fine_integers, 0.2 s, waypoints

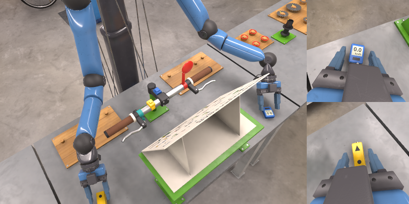R 605 -525 50, 66 -25 -71, -36 -93 0, 56. L 722 329 40, 60 -37 -71, -53 -85 0, 66. Base. Camera 970 -461 973, -53 32 -79, 58 81 -6
60529,-52520,4995,27384,-5074,11307,5569,72155,32928,4005,26175,-7415,10838,6598,0,0,0

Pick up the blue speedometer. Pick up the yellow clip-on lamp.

61407,-52792,3637,27362,-5057,11318,5569,72887,32539,2702,26235,-7472,10812,6598,5,2,-1
